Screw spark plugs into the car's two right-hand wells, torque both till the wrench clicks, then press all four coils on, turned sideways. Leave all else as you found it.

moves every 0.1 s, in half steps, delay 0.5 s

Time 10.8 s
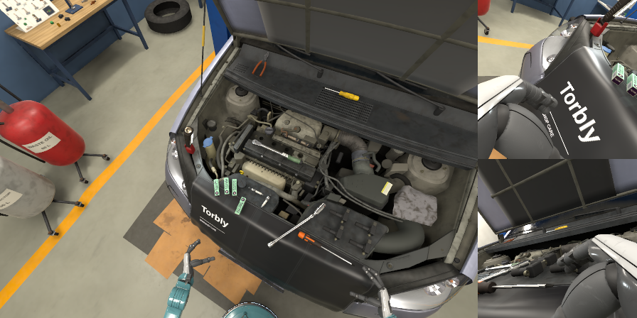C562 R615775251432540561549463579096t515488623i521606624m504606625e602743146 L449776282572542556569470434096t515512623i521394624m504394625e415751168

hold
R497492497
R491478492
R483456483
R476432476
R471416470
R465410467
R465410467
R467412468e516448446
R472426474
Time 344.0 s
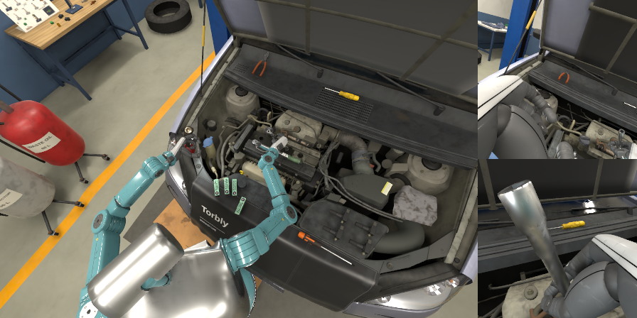C562 R544766435496554584591467525000t516537623i517549624m506545562e538749317 L451709382588546514512507401017t518476607i517430608m507457574e365714300

R582502439514512517500t500502500i501499500m500499504
R552502420521506511500t500507498i501492497m500500502
R523500414524502506500t499508498i501490497m500500499
R489500411524498497500i501491497m500501498
R460500415523496490500t498506498m500501497
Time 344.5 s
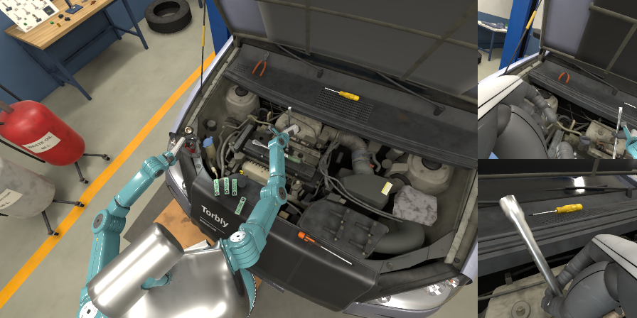C562 R563766447496563577597483519000t515538623i517551624m506545563e530736334 L451709382588546514512507401017t518476607i517430608m507457574e365714300

R432498432518492484500t500506498
R415498455511490479500e491540447
R404500491504490478500t500507498i501493497e481526487
R402502522496490477500
R418500556487490479500
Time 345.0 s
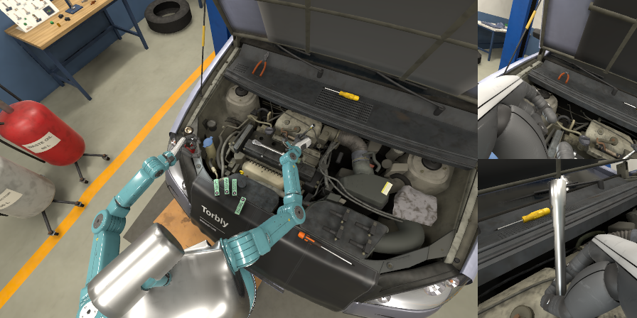C562 R574765428495548588599488512000t516539623i517550624m506544565e548744311 L451709382588546514512506401017t518476607i517430608m507457574e365714300

R439500580480492486500
R473500593476496494500
R503500598474502501500t500504498i501496498
R540500588475506508500t500503499i501497499
R568498571481510514500t499501500i500499500
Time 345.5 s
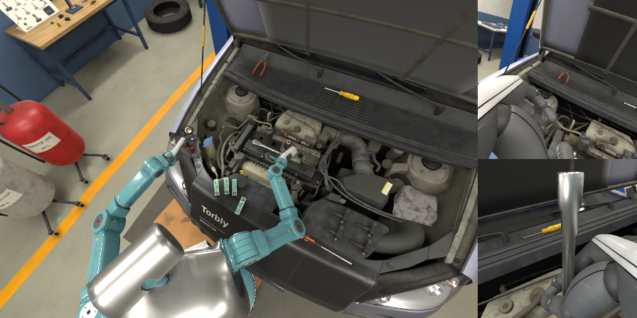C562 R552765420496542590594470518000t516539623i517550624m506545563e545753301 L451709381588546514512507401017t518476607i517430608m507457574e365714300

R590498539489514518500t499500500i500501500m500499502
R600500508497516521500m500499503
R598502475504516520500t500501500i500499500m500499504
R586502446513514518500e563512450
R559502425519508513500t500506498i501493498e579538415
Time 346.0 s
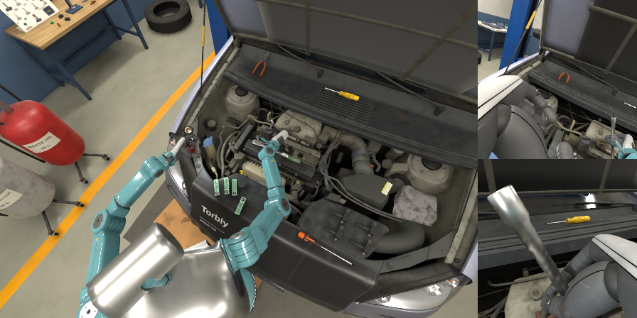C562 R547766443496560580592471526000t516538623i517550624m506545563e532745325 L451709382588546514513507401017t518476607i517430608m507457574e365714300

R531500414522504507500t499509497i502490496m500500499e576544396
R500500412524500500500m500500497
R469500413523496493500t498508498
R440500425519492486500t500507498m500501498
R419498446515490481500t500507498m500501498
